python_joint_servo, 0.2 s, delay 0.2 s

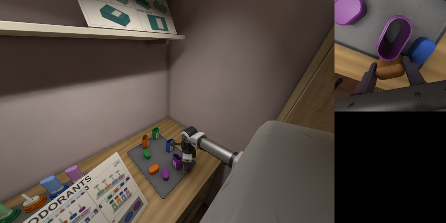R joints 117 96 -98 111 -88 80 -44, 460 -408 65, 0 0 -100, 62 -78 0, 50. Torso joints 686. Base. Head -42 31. Camera 237 -61 652, 64 -58 -51, -67 -74 0
arm.servo_j([2.037, 1.673, -1.714, 1.945, -1.529, 1.397, -0.772])
arm.gripper.move(0.050)
torso.move(0.686)
base.move(0.000, 0.000, 0.000)
head.move(-0.740, 0.534)

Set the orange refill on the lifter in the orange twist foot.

arm.servo_j([2.045, 1.709, -1.666, 1.949, -1.478, 1.428, -0.778])
arm.gripper.move(0.046)
